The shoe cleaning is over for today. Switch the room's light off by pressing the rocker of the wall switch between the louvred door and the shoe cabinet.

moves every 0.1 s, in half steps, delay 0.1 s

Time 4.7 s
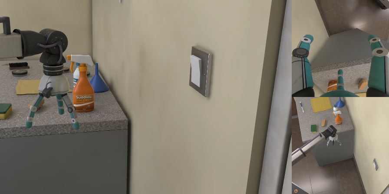C518 R434611520500600499413500550142t500418647i571541647m429541647e415550504

hold
Rt500508503i497498502m503498502
Rt500537510i482491507m517490507
Rt500569507i462482510m536479510
Rt500591489i451476507m547472507
Rt500579476i457479502m543475502
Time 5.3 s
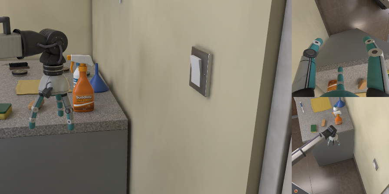C518 R434611520500600500413500550082t500467657i548530655m451528655e415550504

Rt500546478m526484499
Rt500518488i494498500m505497500
Rt500505496i497498499m502499499
Rt500493505i493494491m505497492
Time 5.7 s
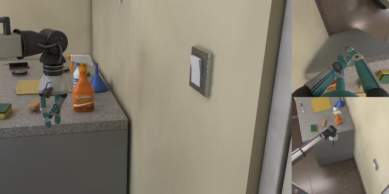C518 R434611520500600500413500550033t500529634i517515656m481510656e415550504

Rt500482510i495493474m507496473
Rt500474513i499495458m503499459
Rt500481508i508501463m496503462
Rt500484507m495505476
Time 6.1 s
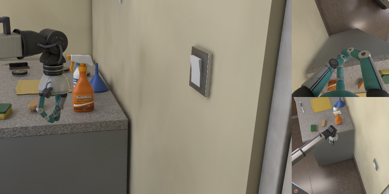C518 R434611520500600500413500550015t500517639i514505628m486505627e415550504

Rt500492503i503504492m498503489
Rt500494501i502502497m497502497
Rt500496501i501501498m499501498
R503500495502500496500
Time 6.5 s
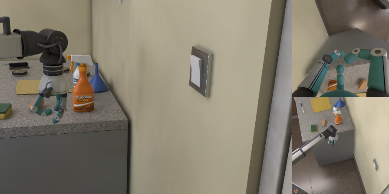C518 R434611520500600500413500550010t500502646i516509610m484509609e415550504

R507500488506502492500
R512498477512504486500
R518494471517506480500
R522490462520506475500
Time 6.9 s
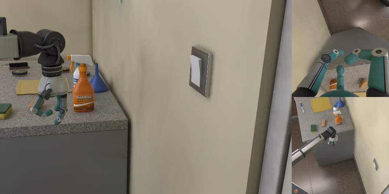C518 R436611517507600505414504551010t500500646i516509609m484509608e412550496

R528486451521506473500
R537482438522510471500
R545476429522512471500
R550474418519514472500
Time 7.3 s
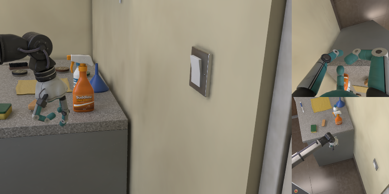C518 R444608507527594519419511558010t500500646i516509609m484509608e407550478

R554476411515514476500
R556476407513514480500
R556476407513516480500
R554472406511516479500
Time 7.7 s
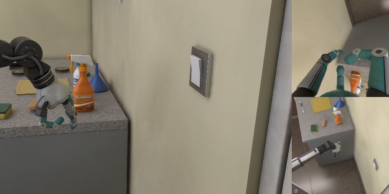C518 R455603489544586526427517566010t500500646i516509609m484509608e407550458

R553470408510516476500
R553464413511514474500
R550458418513514471500
R546450427514512469500
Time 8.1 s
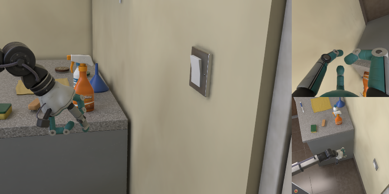C518 R467596471560575528438522575010t500500646i516509609m484509608e407550442

R538444437513510466500
R534438444513510464500
R534436448513510464500
R536432449513508464500
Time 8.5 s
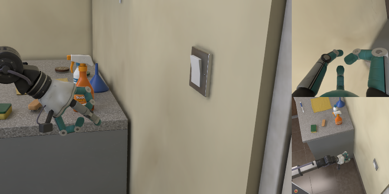C518 R475584458578556529450528582010t500500646i516509609m484509608e404550430

R536430449513508464500
R540428446513510464500
R542426446513510464500
R547424446511508463500
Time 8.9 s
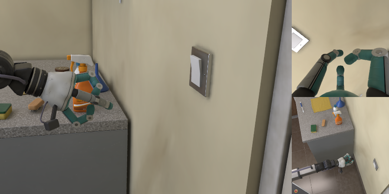C518 R483569447590532528462531587010t500500646i516509609m484509608e405550422

R549422447511508463500
R544432455508508468500
R535448469506506476500
R529460475504506480500
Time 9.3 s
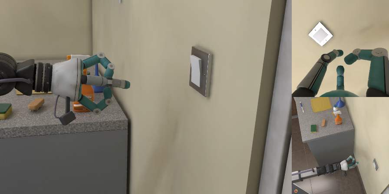C518 R493555437597508524474533591010t500500646i516509609m484509608e410550416

R527462476505504482500
R527462478505504482500
R528462481505502482500
R525468484503502486500
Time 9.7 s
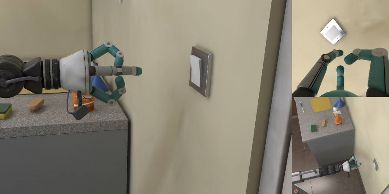C518 R498547433598496522481533593010t500500646i516509609m484509608e415550414

R518478487501502489500
R508488493
hold
hold
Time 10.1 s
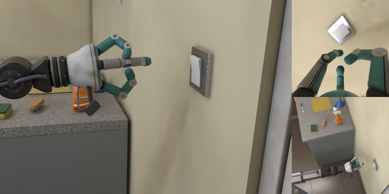C518 R502543431597489521484533593010t500500646i516509609m484509608e418550413

hold
hold
R524498493500502500500
R549498485
R570498483501504498500
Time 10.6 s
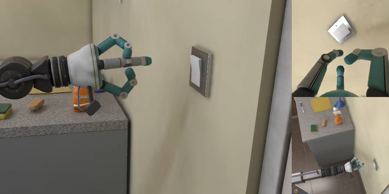C518 R504543430597489520485533593010t500500646i516509609m484509608e422550413

R575498488
R568498495
R557498499500502500500
R539498503
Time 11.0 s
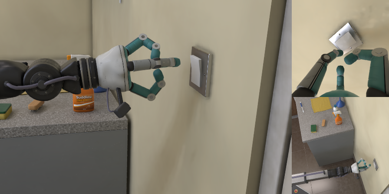C518 R519542428598488519486533593010t500500646i516509609m484509608e436550413

R525500504
R516500504
R512500504
hold
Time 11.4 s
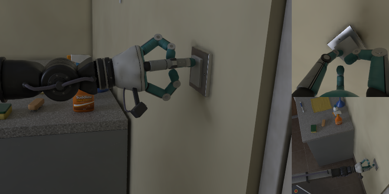C518 R524542429598488518487533594010t500501646i516509609m484509608e439550414

R505500503t500499501
hold
Rt500498501
R503500504t500498502
R489500499t500497502
R470500493
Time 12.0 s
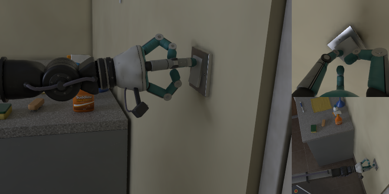C518 R523542429598488518487533594009t500500647i516509609m484509608e439550414

R442500485t500499500
R420498480t500501499
R407500475
R402500475
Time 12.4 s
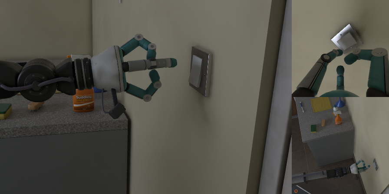C518 R509542425598488518487533594009t500500647i516509609m484509608e424550410

R410500477500502500500
R424498480
R447500485
R464500490
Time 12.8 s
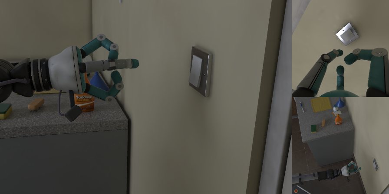C518 R493542421598488517488533594009t500500647i516509609m484509608e408550406

R484500496
R496500500
hold
hold
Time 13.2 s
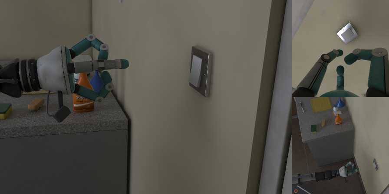C518 R491542420598488517488533594009t500500647i516509609m484509608e406550406

hold
hold
hold
hold
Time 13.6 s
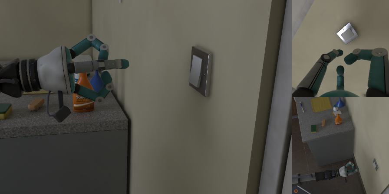C518 R491542420598488517488533594009t500500647i516509609m484509608e406550406

hold
hold
hold
hold
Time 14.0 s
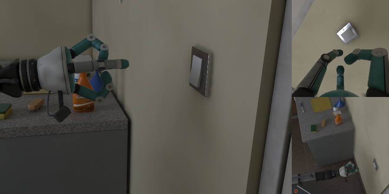C518 R491542420598488517488533594009t500500647i516509609m484509608e406550406

done
